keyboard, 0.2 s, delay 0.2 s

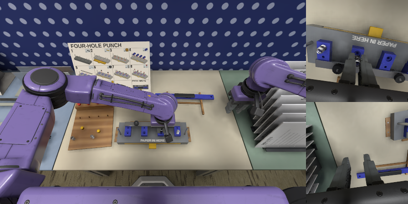R 323 504 290, 0 100 0, -100 0 0, 29. L 38 624 252, 0 100 0, -100 0 0, 12. Base. Head 0 57. Camera 721, 0 84 54, 100 0 0

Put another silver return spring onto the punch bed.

L> f7 x12
